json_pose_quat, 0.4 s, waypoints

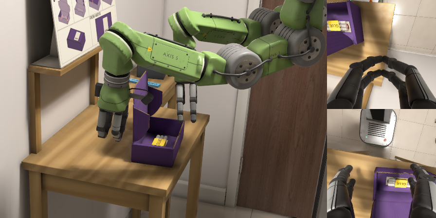R 350 108 922, -12 -2 -99, -19 98 1, 126, tips 18 -74 146, 18 74 146, -18 74 147, -18 -74 146. L 479 403 941, 11 -16 -98, -7 98 -17, 0, tips 18 7 143, 18 -3 144, -18 -5 143, -18 5 143. Base. Camera 63 1574 1498, 22 -90 -36, -96 -26 6
{"right": {"position": [0.350, 0.108, 0.922], "rotation": [0.058, 0.094, -0.994, 0.002], "gripper": 0.126, "thumb": [0.018, -0.074, 0.146], "index": [0.018, 0.074, 0.146], "middle": [-0.018, 0.074, 0.147], "ring": [-0.018, -0.074, 0.146]}, "left": {"position": [0.479, 0.403, 0.941], "rotation": [0.054, -0.039, 0.994, -0.083], "gripper": 0.000, "thumb": [0.018, 0.007, 0.143], "index": [0.018, -0.003, 0.144], "middle": [-0.018, -0.005, 0.143], "ring": [-0.018, 0.005, 0.143]}, "base": [0.000, 0.000, 0.000]}

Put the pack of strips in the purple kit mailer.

{"right": {"position": [0.372, 0.013, 0.927], "rotation": [0.067, 0.200, -0.977, 0.014], "ring": [-0.018, -0.074, 0.147]}, "left": {"rotation": [0.054, -0.039, 0.994, -0.082], "thumb": [0.018, 0.008, 0.144]}}
